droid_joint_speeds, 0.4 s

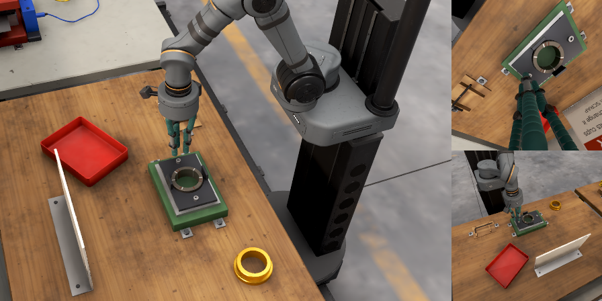R joints -44 56 21 120 -9 46 154, 475 57 101, 0 4 -100, 1 100 4, 20. Torso joints 781. Base. Camera 820 1041 1209, -30 -61 -73, -92 38 6

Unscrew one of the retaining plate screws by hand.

[-0.06, -0.03, 0.05, -0.02, -0.07, -0.06, 0.14, 0.84, 0.000, 0.000, 0.000, 0.000]
